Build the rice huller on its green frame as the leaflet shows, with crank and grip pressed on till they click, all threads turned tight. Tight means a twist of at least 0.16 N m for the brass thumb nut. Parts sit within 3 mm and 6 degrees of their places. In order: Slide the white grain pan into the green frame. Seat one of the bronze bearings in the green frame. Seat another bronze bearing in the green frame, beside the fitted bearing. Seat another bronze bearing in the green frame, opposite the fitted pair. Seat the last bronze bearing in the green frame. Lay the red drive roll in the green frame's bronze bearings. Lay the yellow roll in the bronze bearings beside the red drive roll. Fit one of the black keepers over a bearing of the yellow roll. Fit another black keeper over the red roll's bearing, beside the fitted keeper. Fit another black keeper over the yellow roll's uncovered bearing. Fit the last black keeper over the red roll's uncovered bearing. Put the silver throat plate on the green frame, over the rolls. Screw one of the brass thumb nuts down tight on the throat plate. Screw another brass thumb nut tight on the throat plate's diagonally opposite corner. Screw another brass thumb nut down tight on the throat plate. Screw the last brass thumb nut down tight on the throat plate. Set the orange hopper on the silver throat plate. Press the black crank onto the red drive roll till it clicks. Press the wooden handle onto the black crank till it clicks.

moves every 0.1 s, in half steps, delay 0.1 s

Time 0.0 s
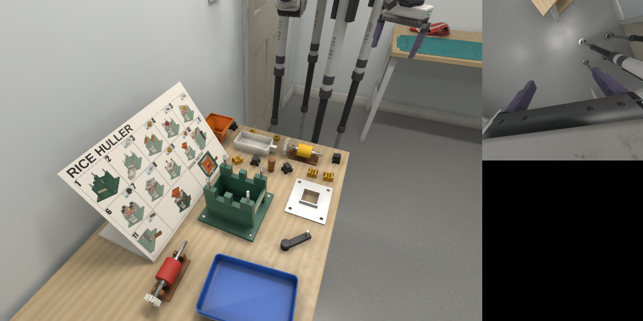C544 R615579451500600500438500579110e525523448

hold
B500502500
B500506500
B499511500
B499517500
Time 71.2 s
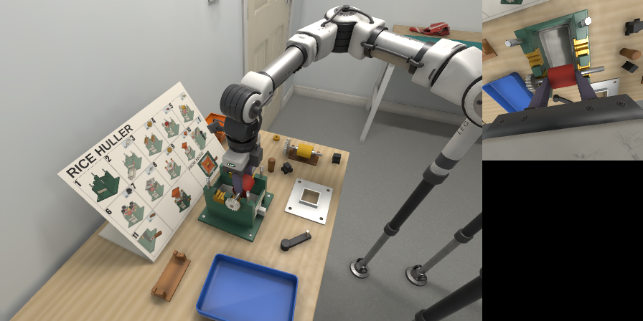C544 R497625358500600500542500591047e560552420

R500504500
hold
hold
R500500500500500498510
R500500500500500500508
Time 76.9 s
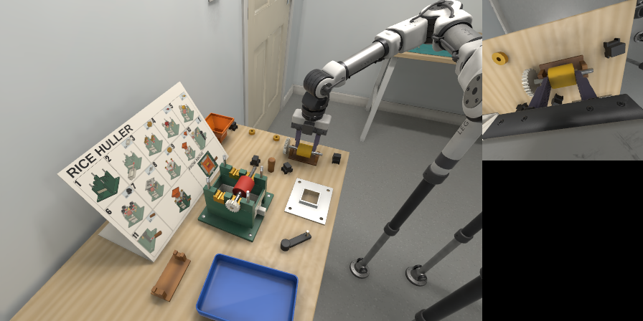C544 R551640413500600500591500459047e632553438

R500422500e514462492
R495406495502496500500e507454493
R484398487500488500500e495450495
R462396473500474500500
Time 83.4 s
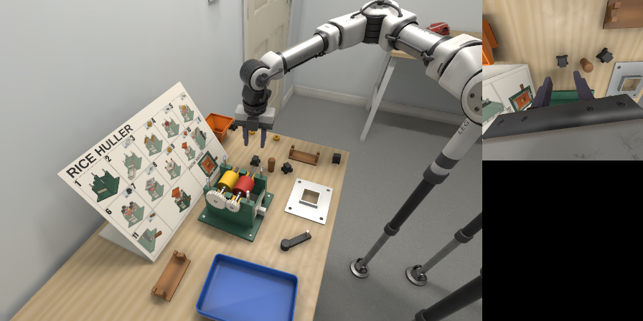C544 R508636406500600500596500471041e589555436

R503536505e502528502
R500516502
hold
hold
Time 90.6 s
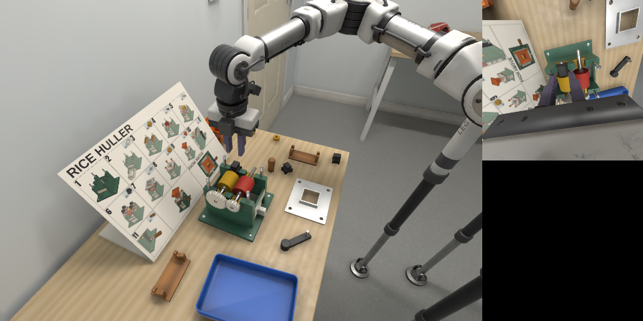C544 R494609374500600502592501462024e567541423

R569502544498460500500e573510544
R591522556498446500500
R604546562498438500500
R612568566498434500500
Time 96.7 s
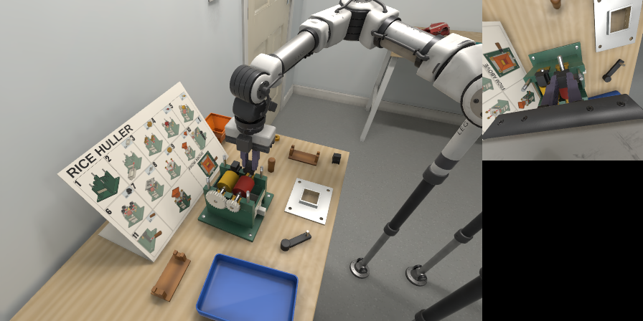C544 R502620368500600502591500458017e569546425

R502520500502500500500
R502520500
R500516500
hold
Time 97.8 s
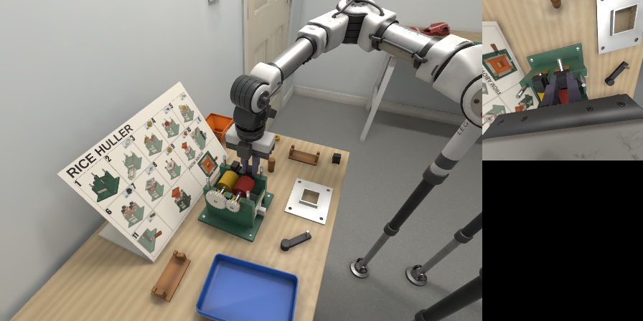C544 R502624368500600502591501458027e568548425

hold
R500494500
R500482500
R500464500
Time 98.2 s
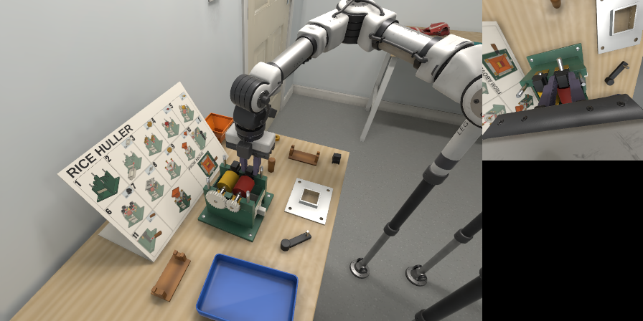C544 R502622368500600502591501458024e568547425

R500446500e504478499
R502444502e508478501
R501458506e508484501
R506478523500500498518
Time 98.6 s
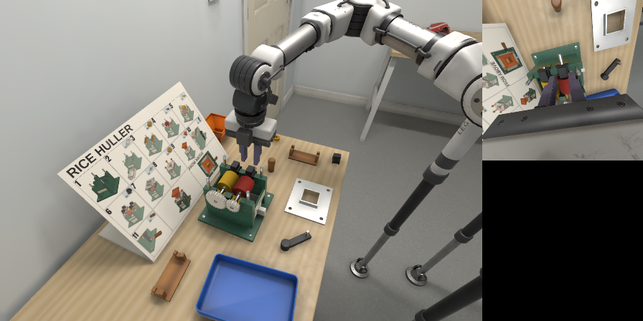C544 R502612369500600502591501458024e570543425

R513492547500502498500
R520498577500502500500
R525500606500504502500
R521500624498504500500
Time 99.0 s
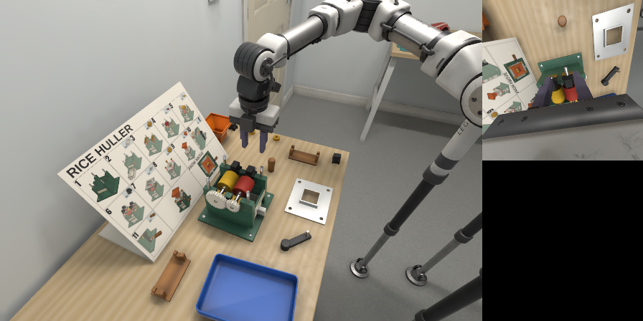C544 R507611387500600502590501456042e581543431

R514500631498506500500
R504500631
R496500631500504500500
R484504629500506500500
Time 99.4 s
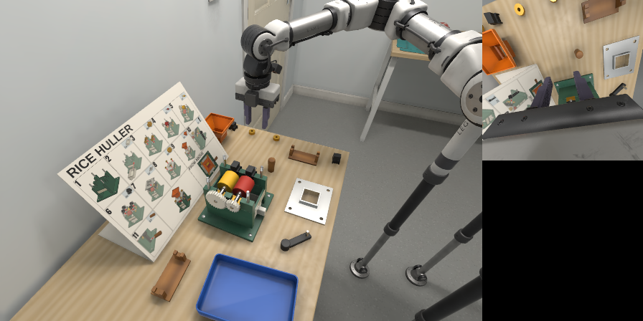C544 R508611414501600501588500453042e593544436

R474510627500506500500
R462528625500504500500
R452550623500504500500
R443574618500506502500
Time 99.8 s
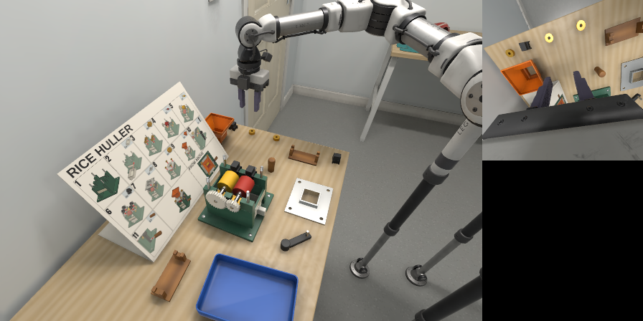C544 R501616437501600500587499450042e590550435

R437594610
R440600591502504500500
R451596566
R468578539
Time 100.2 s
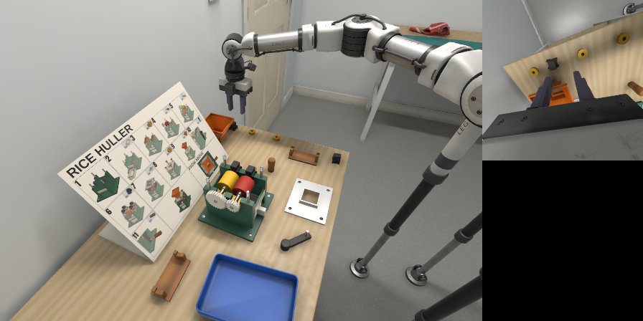C544 R489637457501600499585499448042e574563429

R483554517
R493530503
hold
hold
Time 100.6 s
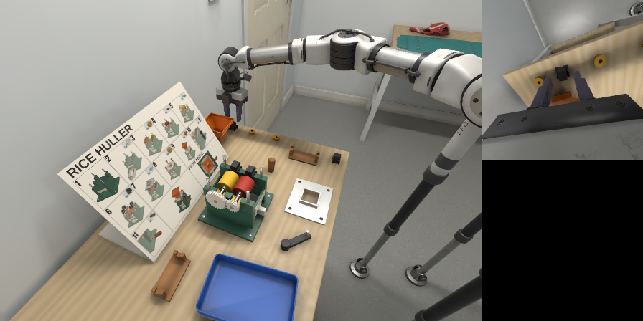C544 R488643458500600500585500448042e571567427

hold
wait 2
R498506500500502500500
R498514500
R498526500498502500500
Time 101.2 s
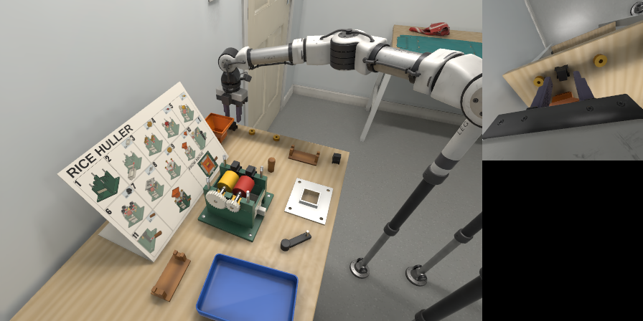C544 R488644458500600500585500447042e570568427

R496530497
R498528498500502500500
R500520500
R500510502
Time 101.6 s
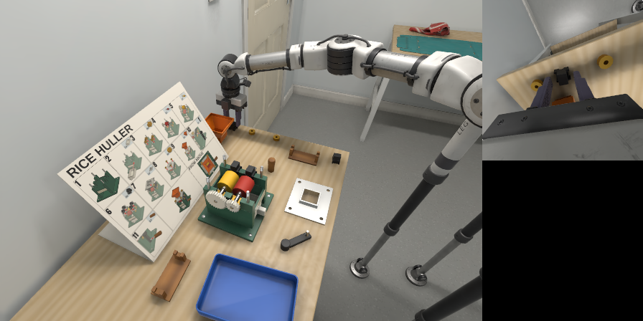C544 R488649458501600500584499446042e569571426

hold
hold
R500500500500500500460
R500500500500500500460
R500502500500500500460
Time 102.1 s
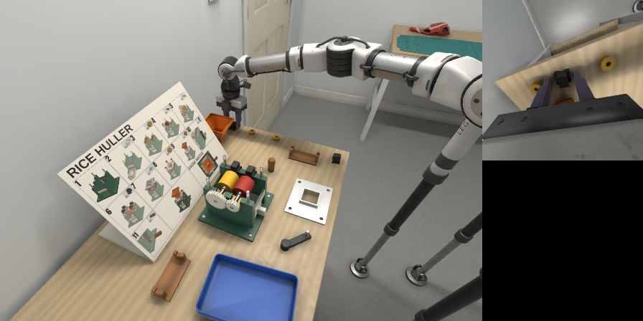C544 R488650458500600500584500446035e569571425

hold
R500500500500500500472
hold
hold
hold
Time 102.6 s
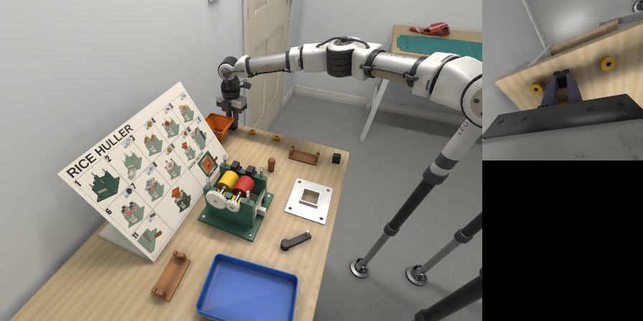C544 R488650458500600500584500446017e569571425

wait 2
R500490500
R500476500
R500450500
R500428500
R500412500
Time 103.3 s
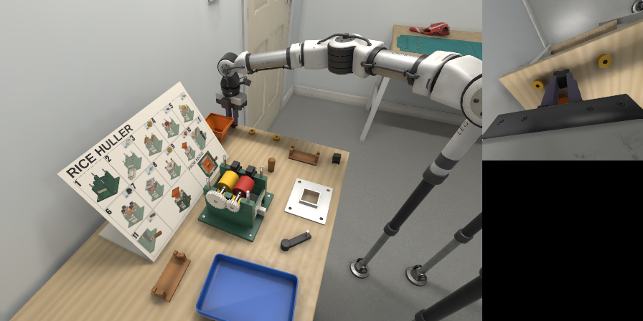C544 R487643458500600500584500446017e570566427

R501406496
R499402484500498500500
R499402463
R496406432500498500500
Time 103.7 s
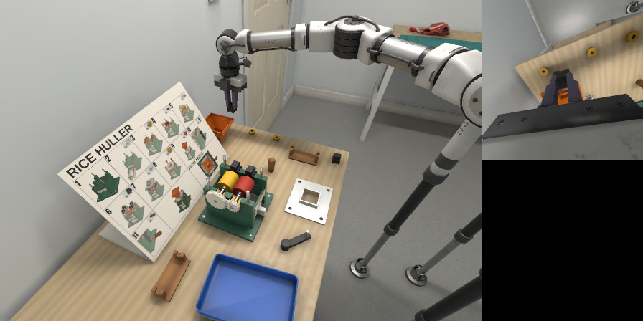C544 R487623456500600500585500447017e573555429

R497416408498498500500
R497438385498496500500
R495460375498494500500
R494482369
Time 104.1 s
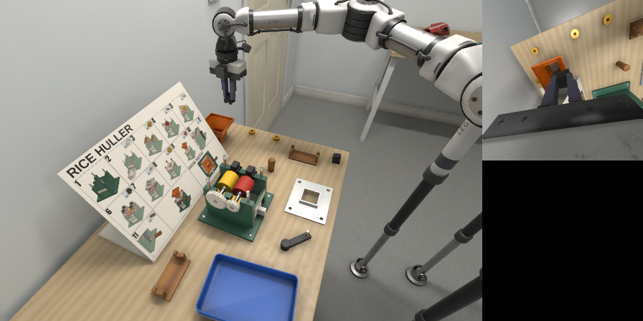C544 R487607433500600500586500449017e576547430

R494494369500496498500
R495500367500496500500
R495500367500494500500
R494500369
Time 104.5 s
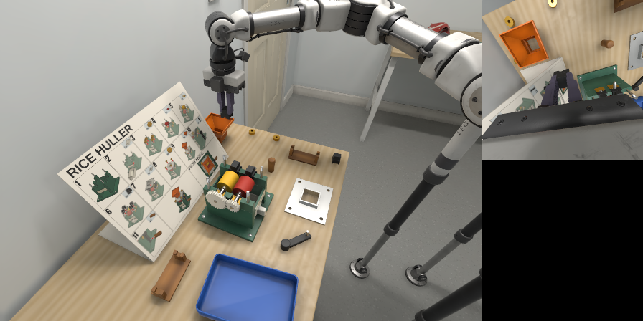C544 R485607405500600501588500452017e572544427

R494500369498496500500
R494500371498496500500
R496500371498494500500
R496500371500494500500
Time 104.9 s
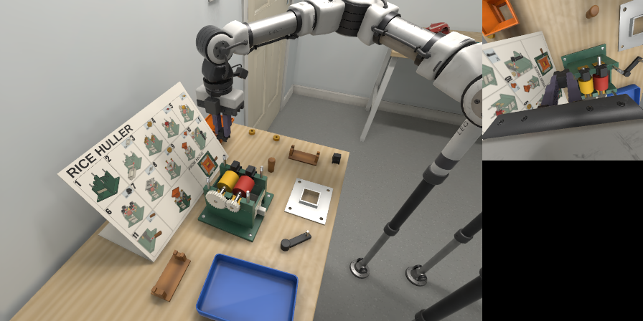C544 R484607382500600500589500454017e563543420

R495500375500496500500
R496500393500496500500
R497502418
R497510449
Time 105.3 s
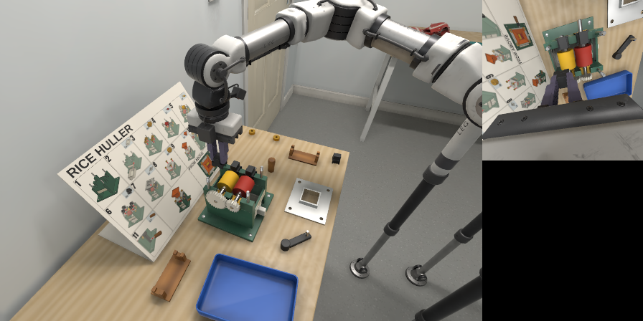C544 R483607358500600500590500457017e553542412

R499520473
R500540490
R501554496
R500550500
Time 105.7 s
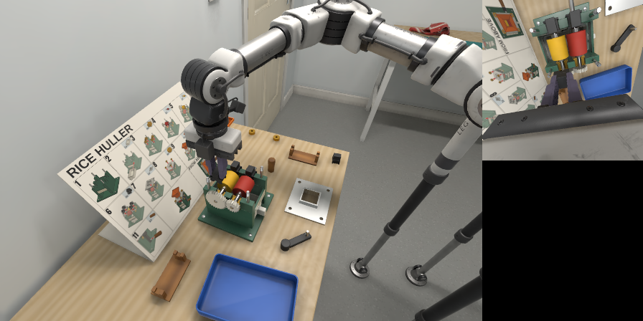C544 R483614352500600500590500457017e550545410

R500534502
R500518500
hold
R500500500
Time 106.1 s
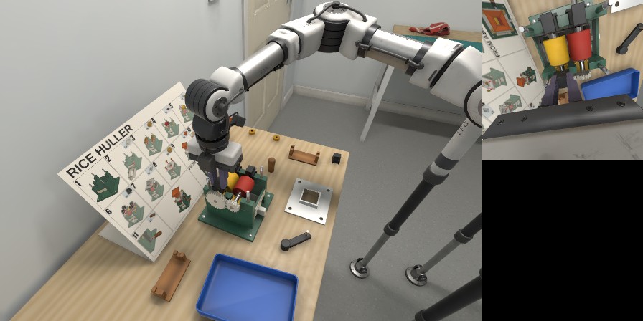C544 R483619352500600500590500457017e550548410

hold
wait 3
R500504500502498498500
R500510500
R500516500504498499500
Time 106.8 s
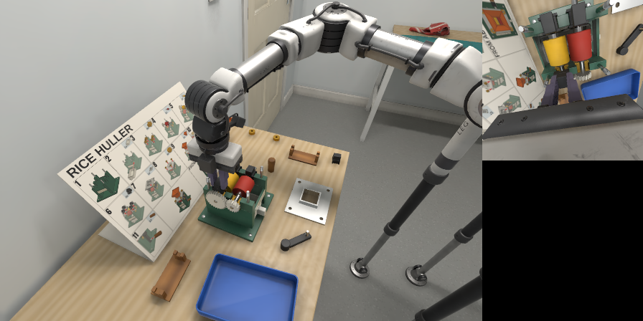C544 R483620352501600501591500458017e550548409

R500520502
R500520500
R500516500
R500510500
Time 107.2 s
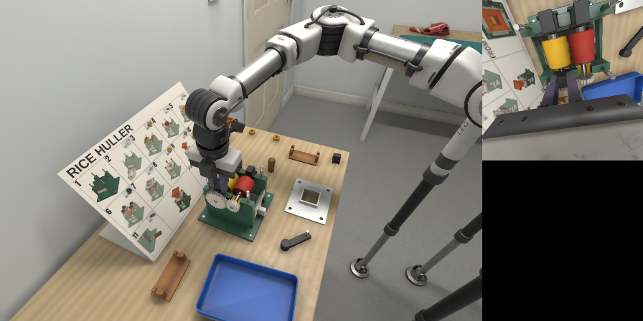C544 R483624352501600502591500458017e549549409

hold
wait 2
R500500500500500500510
R500500500500500500507
hold
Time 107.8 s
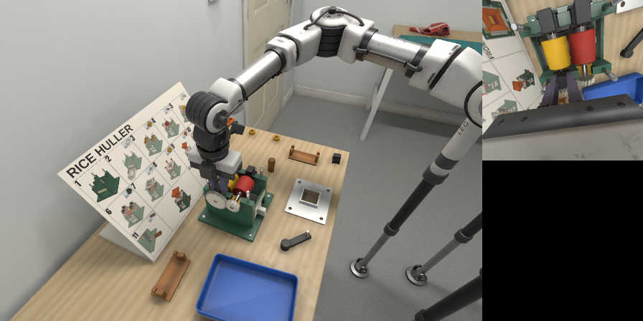C544 R483624353501600503591500458026e549550409

hold
R500494500
R500484500
R500466500
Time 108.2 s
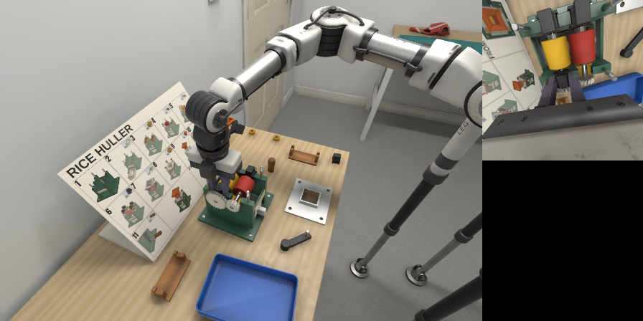C544 R483623352501600502591500458024e549549409

R500448500
R500444502
R502454502
R513474508500504498500
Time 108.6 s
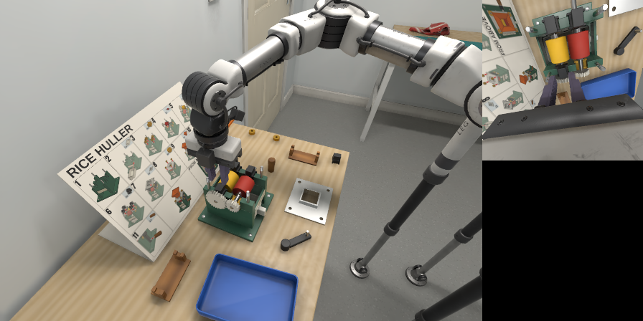C544 R483612353501600503591500458024e550544409

R529488518500512500500
R553498532500524500518
R579498545500534500500
R595500557500542500500
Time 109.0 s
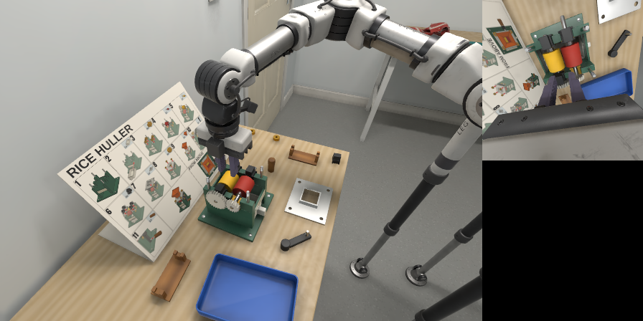C544 R493611359501600502583500445028e559541417

R606500563498546500500e599488568
R610500563498548500500e610490565
R612498564498548500500
R612500566500548500500
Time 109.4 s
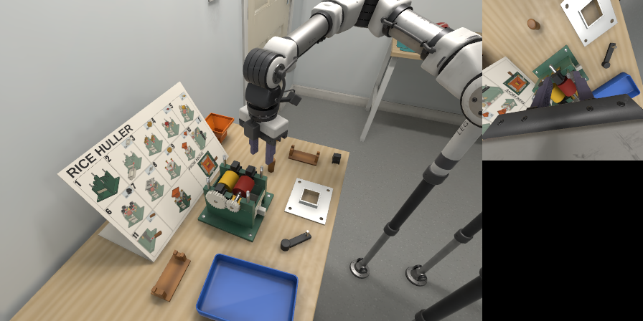C544 R518611373501600501557500418042e581538430

R612500566500548500500
R610506565500548500500
R612514566500548500500
R612534566500548498500
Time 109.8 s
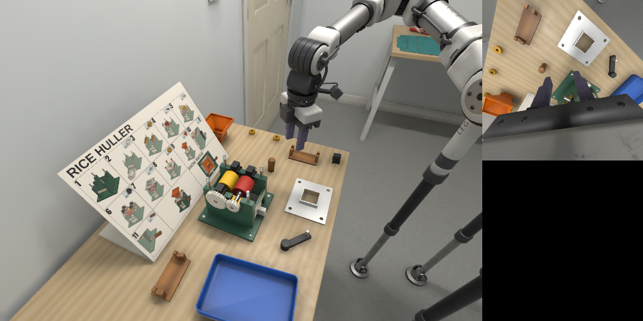C544 R542613386500600501526501403042e609535436

R612556566498548498500
R610576565498548500500
R610588565500546500500
R603590560502544500500
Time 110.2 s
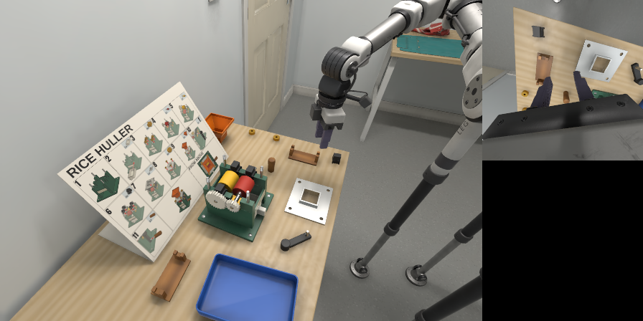C544 R562627398500600499496499400042e639539435

R592586554502540500500
R571568542500530500500e580534472
R548546527500520500500e546514480
R526526515500510500500e520496490
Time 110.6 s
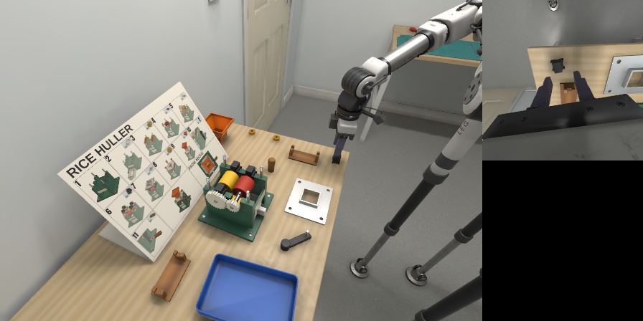C544 R577641407500600499474499404042e656545429

R511510508e501488496
Re496494499
hold
hold
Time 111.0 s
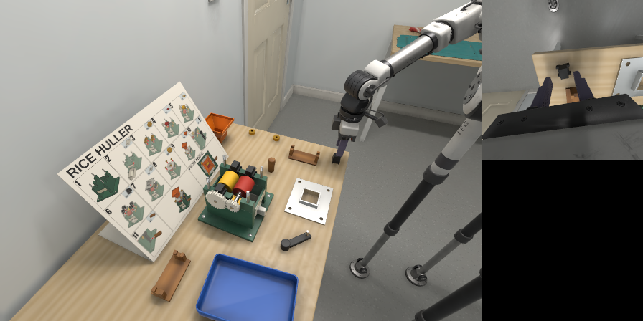C544 R579642408500600500472500404042e657544429

hold
R498506498
R498514498502502500500
R500526498
R500532498
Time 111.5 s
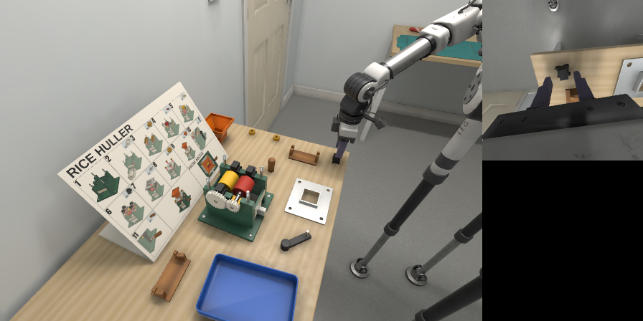C544 R578645407500600500471500404042e656546430

R500530498
R500520500
R500510500
hold
